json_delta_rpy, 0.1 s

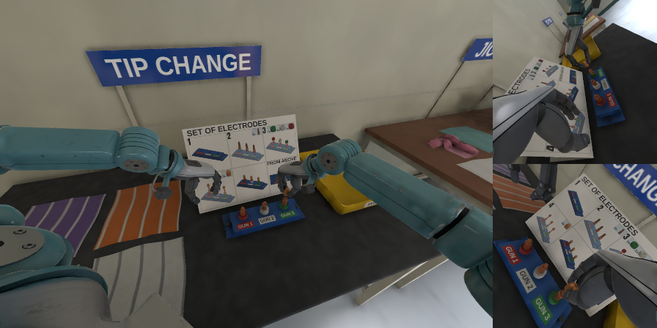R 542 136 120, 0 0 -100, 42 91 0, 11, tips 15 34 124, 21 60 125, 4 59 125. L 372 319 158, 0 0 -100, -95 31 0, 40, tips 15 -20 124, 21 -74 125, 4 -74 125. Base. Head 31 39. Camera 145 45 544, 66 41 -63, 52 -85 0

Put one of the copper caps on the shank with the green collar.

{"right": {"position": {"x": 0.7, "y": 0.1, "z": -3.5}, "grip": 0.00, "thumb": {"thumb_x": -0.6, "thumb_y": -2.8, "thumb_z": 1.0}, "index": {"index_x": 0.8, "index_y": 1.6, "index_z": 0.8}}, "left": {"grip": 0.42}}
